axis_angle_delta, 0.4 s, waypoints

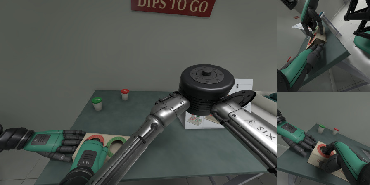R 403 100 803, 30 21 -93, 94 -24 25, 20, tips 15 30 123, 23 68 125, 6 64 124, -10 43 56, -22 42 51. L 469 213 736, 15 -21 -97, 8 98 -20, 30, tips 55 -104 75, 27 -144 97, 4 -153 102, -17 -143 100, -40 -123 85. Base. Camera 227 -20 1170, 83 -20 -53, -19 -98 6

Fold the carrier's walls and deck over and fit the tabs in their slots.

right position: 1.1 -0.1 -1.1; rotation: -0.65 -0.73 -0.22 0.1; gripper: 0.7; thumb: 0.2 0.6 -0.1; index: 0.0 -0.4 -0.1; middle: 0.0 0.1 0.0; ring: 0.0 0.0 0.1; little: 0.1 -0.1 0.1
left position: -0.1 0.3 -0.9; rotation: 1.00 0.01 -0.05 3.0; gripper: 1.5; thumb: 0.0 0.0 0.0; index: 0.3 1.1 1.1; middle: 0.1 1.0 1.0; ring: 0.0 -0.3 -0.4
base: 0.0 0.0 0.0
